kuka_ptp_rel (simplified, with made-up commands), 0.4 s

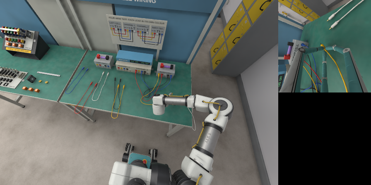R joints 110 25 -124 111 -138 85 124, 652 -169 40, 73 -36 -59, -53 26 -81, 7, tips 0 -9 200, 9 5 199, -9 5 199. Torso joints 278. Base. Camera 128 7 985, 47 10 -88, 20 -98 0

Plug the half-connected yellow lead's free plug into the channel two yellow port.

PTP_REL {A1 2.57, A2 -0.04, A3 1.79, A4 -2.80, A5 2.77, A6 -2.63, A7 -5.15}
GRIP(0.0)
SET_thumb({thumb_x 0.0, thumb_y 2.0, thumb_z -1.0})
SET_index({index_x -1.8, index_y -1.4, index_z -0.3})
SET_middle({middle_x 1.9, middle_y -0.5, middle_z -0.1})
SET_torso({t1 1.3})
